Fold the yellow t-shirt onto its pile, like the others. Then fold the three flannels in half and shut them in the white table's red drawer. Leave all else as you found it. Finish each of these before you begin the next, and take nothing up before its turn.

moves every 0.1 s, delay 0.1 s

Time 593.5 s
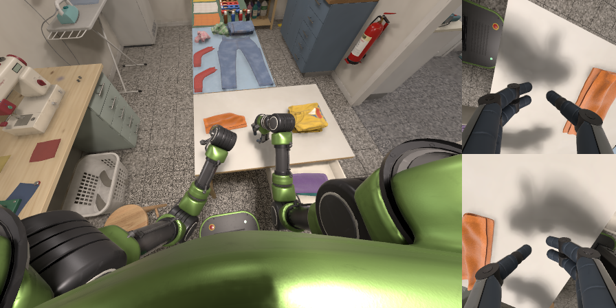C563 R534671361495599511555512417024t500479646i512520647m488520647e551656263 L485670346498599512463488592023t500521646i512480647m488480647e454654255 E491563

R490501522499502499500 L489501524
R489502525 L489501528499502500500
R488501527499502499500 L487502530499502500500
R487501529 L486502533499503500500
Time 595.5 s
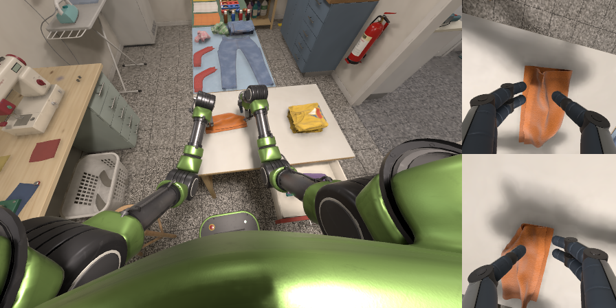C564 R518674400500600507547506412040t500471646i512528647m488528647e543644299 L468674390499600507474493596040t500529646i512472647m488472647e455640287 E491563

R499502499t500504500i500496500m500496500 L500503499
R498506500499501500500t500506499i500495499m500495499 L500506499500501500500
R497510500t500503500i500497500m500497500 L500510500
R496512500499502501500t500507498i500494499m500495499 L499513500
R495515500499502501500t500499500i500499500m500500501 L499515500499501500500
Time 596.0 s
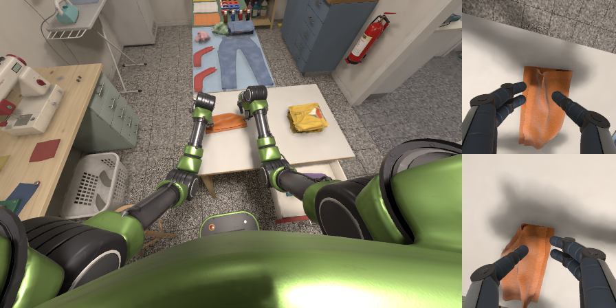C564 R518676400499600507546506411032t500475645i512525646m488525646e543643299 L468676390499600507475493597040t500529646i512472647m488472647e454640286 E491563

R494516500499503501500i500501500 L499517500
R494517501t500497501i500502500m500502500 L499517500499502500500
R494517501499503500500 L499517500
R494516501 L499517500
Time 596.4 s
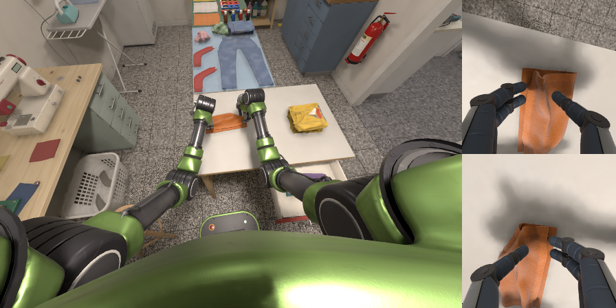C564 R516681401499600505544505410032t500475645i512524646m488524647e542644299 L467681390499600506476494597040t500529646i512472647m488472647e454641286 E491563

R495515500499502501500 L499516500500501500500
R495513500499502501500 L499514500499501500500
R496511500 L499511500
R497507500 L499507500
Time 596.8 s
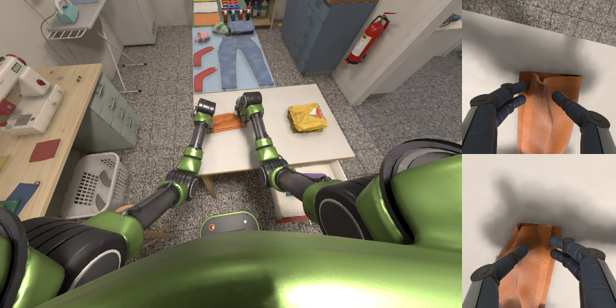C564 R514686401498600504541504409033t500474645i512524646m488525646e542643299 L467686391499600505478495597040t500529646i512472647m488472647e454641286 E491563

R499504499500501500500
R500501499
hold
hold
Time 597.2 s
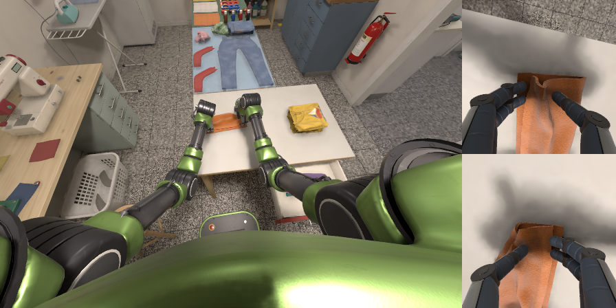C564 R514688401498600504540504409033t500475645i512524646m488525646e541643299 L467688391499600504478496597040t500529646i512472647m488472647e454640286 E491563

hold
R500501499 L500501499
L500502499
R500501499 L500503499
R500501499 L500503499
R500501499 L500503499
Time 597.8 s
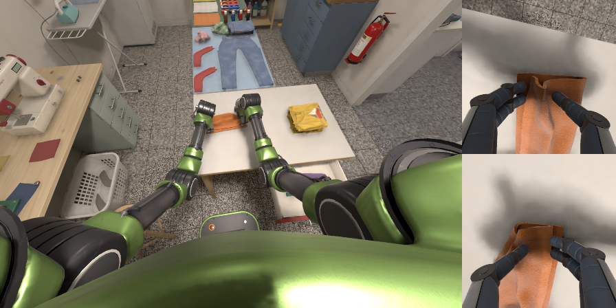C564 R514689401498600504540504408033t500475645i512524646m488525646e541643299 L467689391499600504478496597040t500529646i512472647m488472647e454641286 E491563

R500501499 L500503499
R500501499 L500503499
R500501499t500499500 L500503499
R499501499 L500503499
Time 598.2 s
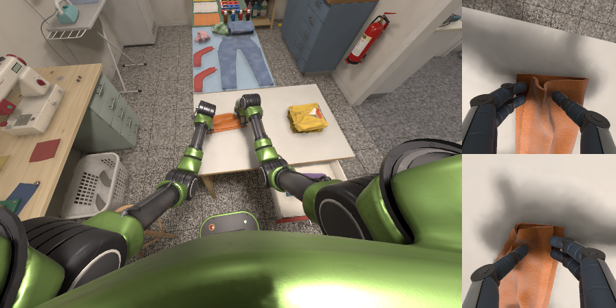C564 R514689401498600504540504408033t500475645i512524646m488525646e541643299 L467690391499600504478496597040t500529645i512472647m488472647e454641286 E491563

R499501499 Li500501500
hold
R500501500
hold
Lt500499500
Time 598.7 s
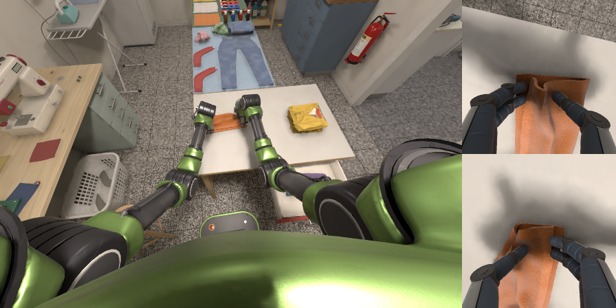C564 R514689402498600504540504408033t500475645i512524646m488525646e541643299 L467691391499600504478496597039t500529645i512472647m488472646e454641287 E491563

R500501499t500499501
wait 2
R500501499501500500500 Lm500500501
R500502499503500501500 L500502499
R500503498505500502500
R501503497507500503500
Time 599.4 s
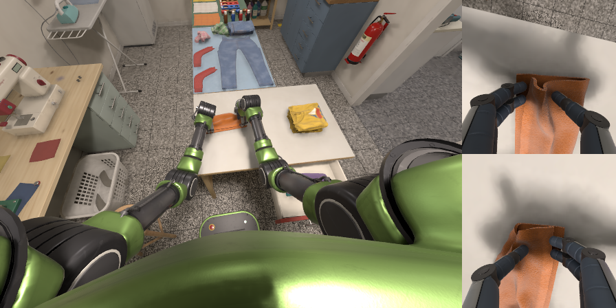C564 R514690402497600506540506409033t500475646i512524646m488525646e542644299 L467691391499600504478496597039t500528645i512472647m488472647e454640287 E491563

R501503497507500503500
R501503497507500503500
R500503498505500502500t500498500
Ri500501501
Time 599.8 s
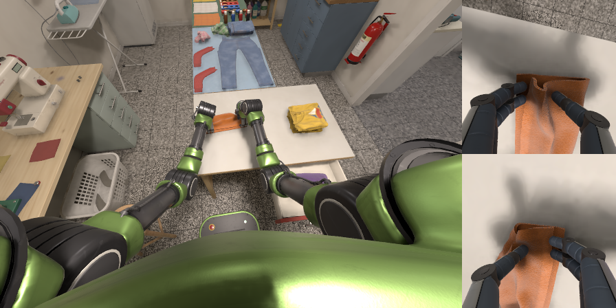C564 R514690401494599513540515409033t500474646i512524646m488525646e543646294 L467691391499600504478496597039t500528645i512473647m488473647e454640287 E491563

R500503499m500500501
Rt500499500
Lm500500499
L500503499
hold
Ri500502501
Rt500500501 Lt500500501m500500501
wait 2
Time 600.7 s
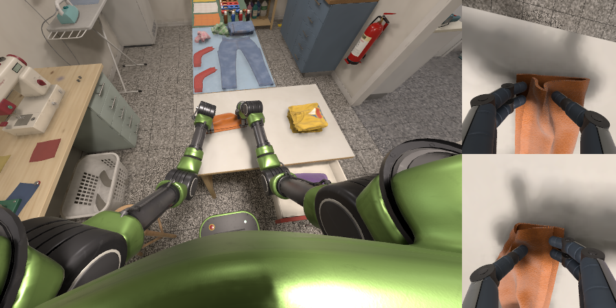C563 R514690401494599515540516410033t500474646i512524646m488524647e543647293 L467691392499600505478495597039t500528646i512473647m488473646e454640287 E491563

Ri500503502
Lt500500499
R500503500501500501500t500507500i500496501m500495500
R499503501502499501500t500507499i500495500
R499504502504499502500t500507499i500494500m500494500
R498503502505500502500t500507499i500495500m500494500
R498502502505500503500i500495500m500495500
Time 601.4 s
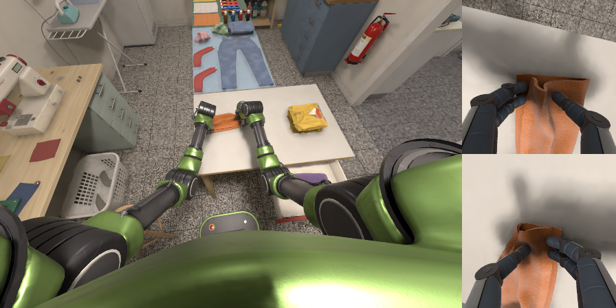C563 R514690402493598517540518410023t500479646i512519647m488520647e543647293 L467691391499600504478496597039t500528645i512473647m488473647e454640287 E491563

R498502502506500503500t500505500i500496500m500495500 Li500500499m500499501
R499502502507500503500t500505500i500496501m500495500
R499502502508500504500t500505500i500496501m500495500 Li500499500
R498502502509500504500t500505500i500496501m500495500
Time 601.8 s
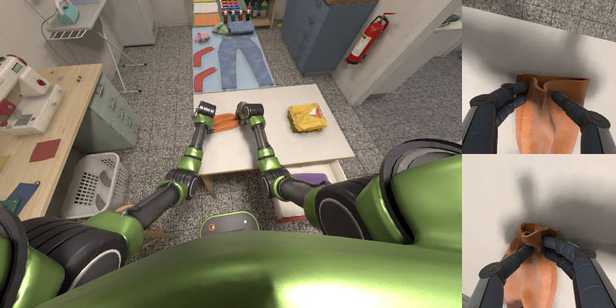C563 R513690403490597523539525411012t500485646i512514646m488515647e544648290 L467691391499600504478496597039t500528645i512473646m488473647e454640287 E491563

R498502502510500504500t500505500i500495500m500494500 Lt500501501
R498502502508500503500t500506500i500495500m500494500
R499502501t500502499i500494500m500493499 Lm500499500
R500502500503500501500m500493499
